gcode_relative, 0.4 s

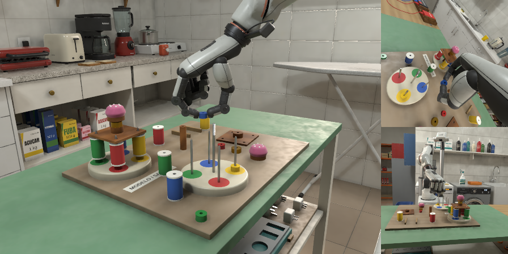R 577 31 128, 2 -2 -100, 79 62 0, 6, tips 25 46 154, 26 84 156, 9 64 89, -14 61 80, -31 59 72. Camera 157 641 339, 57 -76 -30, -81 -59 -2

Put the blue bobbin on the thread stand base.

G91 G1 X-27.8 Y23.7 Z-13.0 A0.2 B0.0 C6.0 S0.0
